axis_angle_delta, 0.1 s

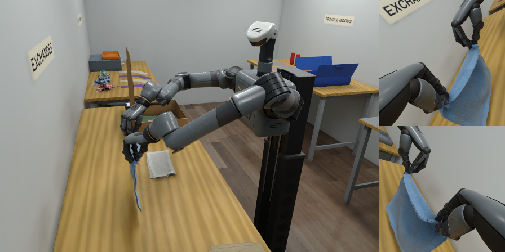R 649 1 309, 17 13 -98, 79 57 22, 2, tips 16 36 124, 24 53 126, 6 55 126, -13 49 122. L 649 193 307, 16 -13 -98, -77 60 -21, 0, tips 16 -39 123, 23 -47 124, 6 -52 126, -13 -47 121. Base. Camera 691 1153 860, -23 -88 -41, -97 25 1

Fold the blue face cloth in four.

right position: 0.0 0.0 -0.1; gripper: 0.0; thumb: 0.6 3.7 -1.9; index: -0.2 -2.3 -1.1; middle: 0.0 -1.2 -0.7; ring: 0.1 -0.1 -0.1
left position: 0.0 0.1 -0.1; rotation: 0.78 0.49 -0.39 0.1; thumb: 0.6 -3.3 -1.7; index: -0.2 1.8 -0.9; middle: 0.0 1.3 -0.6; ring: 0.0 0.0 0.0
base: 0.0 0.0 0.0
